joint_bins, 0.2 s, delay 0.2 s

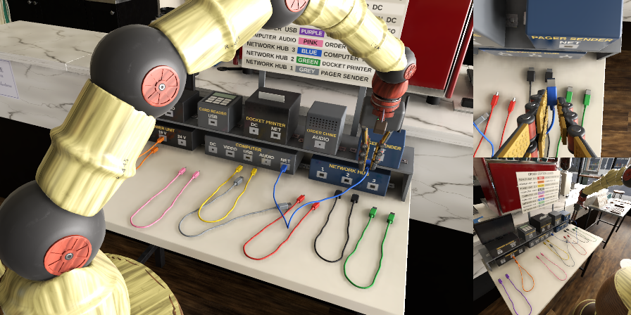R joints 6 38 20 63 8 52 -39, 801 -54 158, 16 10 -98, 47 -88 -1, 14. Torso joints 171. Base. Camera -83 -434 682, 62 60 -51, 71 -70 3

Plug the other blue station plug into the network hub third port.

127 143 129 119 127 120 134 0 128 128 128 128
